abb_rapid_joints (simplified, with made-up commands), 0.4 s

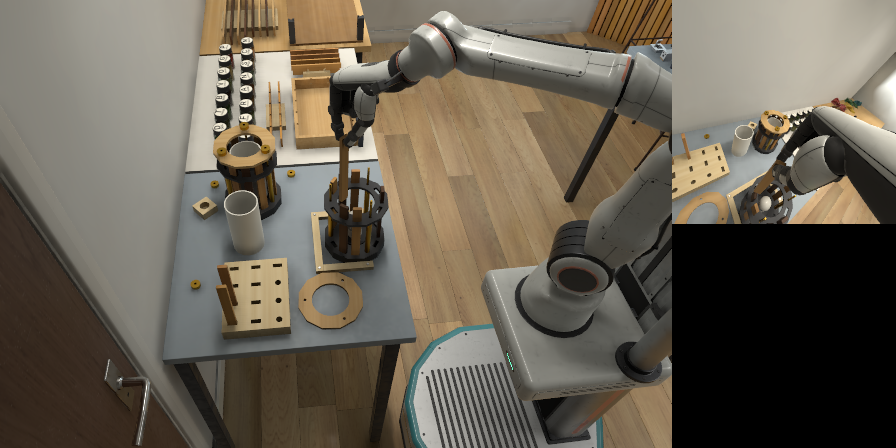R joints 33 -15 108 -21 54 14, 503 -268 1242, 18 8 -98, 59 -81 5, 0, tips 21 53 176, 23 78 178, 9 63 89, -14 60 80, -31 59 72. Torso joints 528. Base. Camera 618 544 1950, -8 -63 -77, -99 12 0
MoveAbsJ [32.5,-15.1,108.1,-21.5,54.2,13.7], v10, fine, tool0;
g_MoveTo 0.0;
Set_thumb [21.4,52.9,176.0];
Set_index [23.2,77.9,178.0];
Set_middle [9.4,63.3,89.1];
Set_ring [-14.4,60.2,79.9];
Set_little [-31.2,59.0,72.3];
Set_torso [527.6];
Set_base [0.0,0.0,0.0];

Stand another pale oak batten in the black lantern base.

MoveAbsJ [49.2,-21.8,114.3,2.6,59.1,-27.5], v300, fine, tool0;
Set_thumb [23.2,63.6,172.9];
Set_index [24.8,67.7,174.5];
Set_middle [9.3,63.2,88.8];
Set_ring [-14.7,60.5,79.6];
Set_little [-30.4,59.3,72.9];
